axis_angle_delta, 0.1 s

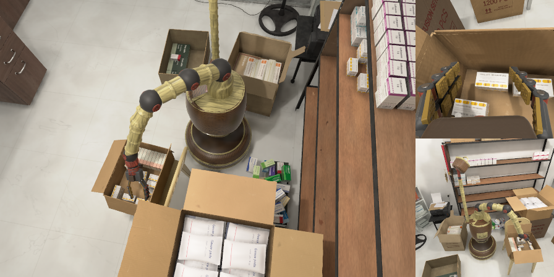R -361 -688 560, 19 -68 -71, -98 -9 -18, 87. Base. Camera 212 -1007 2323, -12 39 -91, 98 18 -5

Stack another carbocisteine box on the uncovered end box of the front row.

position: 0.0 0.0 -2.9; rotation: -0.99 0.13 0.00 1.0
base: 0.0 0.0 0.0
